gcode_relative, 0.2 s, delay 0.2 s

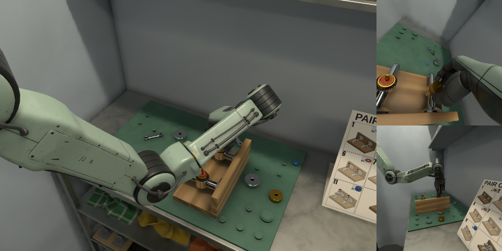R 620 -44 115, 0 0 -100, 22 98 0, 33, tips 19 29 149, 31 82 150, 8 82 149, -13 48 76. Base. Camera 7 -443 841, 56 49 -66, 64 -77 -3

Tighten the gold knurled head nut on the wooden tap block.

G91 G1 X0.6 Y-0.1 Z0.1 A0.0 B0.2 C-18.3 S17.9
M100 (thumb) 0.6 2.2 -1.1
M100 (index) -0.2 -1.3 -0.2
M100 (middle) 0.0 -1.3 -1.1
M100 (ring) 0.0 1.2 -1.9
